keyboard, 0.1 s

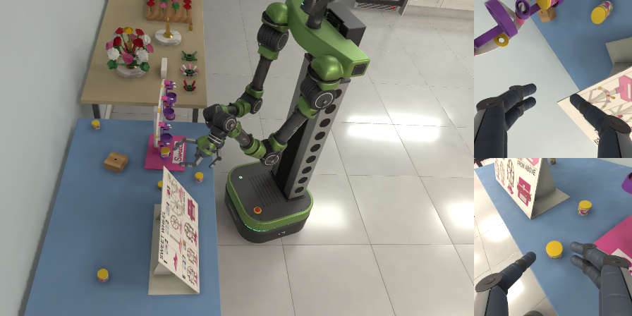R 28 1403 1271, -36 67 -65, -87 0 49, 51, tips 0 -35 146, 12 33 146, -12 34 147. L -81 1228 1135, -90 36 -23, 42 67 -61, 51, tips 0 35 145, 12 -34 146, -12 -34 147. Base. Camera 1495, 9 73 68, 99 -13 0

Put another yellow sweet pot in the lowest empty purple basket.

R> a2 f6 s2
